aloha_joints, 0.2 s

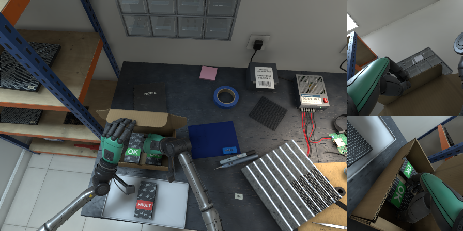R joints 54 19 -44 69 69 -63 -71, 607 -44 17, 29 1 -96, 1 100 1, 65, tips 12 9 125, 19 93 125, 4 86 125, -13 87 122, -27 84 109. L joints 32 22 -45 95 -111 -33 133, 617 11 229, 94 -33 -10, -8 8 -99, 0, tips 16 -43 124, 21 -55 126, 5 -54 125, -13 -52 122, -28 -52 109. Torso joints 219. Base. Camera 350 -191 862, 44 10 -89, 11 -99 -5
[0.563, 0.389, -0.789, 1.651, -1.943, -0.569, 2.317, 0.00, 0.016, -0.043, 0.124, 0.021, -0.055, 0.126, 0.005, -0.054, 0.125, -0.013, -0.052, 0.122, -0.028, -0.052, 0.109, 0.943, 0.333, -0.772, 1.199, 1.200, -1.106, -1.232, 0.68, 0.012, 0.009, 0.125, 0.019, 0.093, 0.125, 0.004, 0.086, 0.125, -0.013, 0.087, 0.122, -0.027, 0.084, 0.109, 0.219, 0.000, 0.000, 0.000]

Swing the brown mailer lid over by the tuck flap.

[0.615, 0.413, -0.869, 1.563, -2.051, -0.671, 2.426, 0.00, 0.020, -0.080, 0.102, 0.019, -0.029, 0.113, 0.005, -0.044, 0.120, -0.012, -0.044, 0.118, -0.027, -0.051, 0.108, 0.944, 0.330, -0.777, 1.182, 1.196, -1.108, -1.236, 0.68, 0.015, 0.007, 0.125, 0.021, 0.090, 0.126, 0.004, 0.084, 0.126, -0.013, 0.087, 0.122, -0.028, 0.084, 0.109, 0.218, 0.000, 0.000, 0.000]
